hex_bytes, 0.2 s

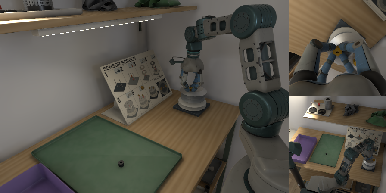R 219 400 888, 0 100 0, 76 0 65, 20, tips 0 -21 155, 20 0 155, 0 18 155, -19 0 156. Base. Camera 532, -1 45 89, 100 3 0

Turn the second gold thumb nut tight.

80280C8017FA7F8D60F77800800800800800800800800800800800800800800800
